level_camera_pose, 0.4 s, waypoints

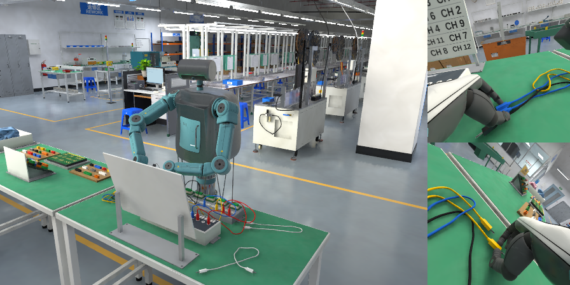R -508 834 1811, 0 100 0, -92 0 39, 1, tips 18 34 106, 19 56 107, 6 44 69. L -364 816 1645, -48 87 14, 28 0 96, 9, tips 15 -28 125, 15 -62 126, 7 -44 67. Base. Camera 832, 0 28 96, 100 -1 0
R373709703500600500408500539001t500500500i500500500m500500500 L409704661452587514528500596009t500500500i500500500m500500500 B500500500

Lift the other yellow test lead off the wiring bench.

R373701703500600500408500539000t503518490i504484490m500500496 L409704661452587514528500596000t500490497i501510497
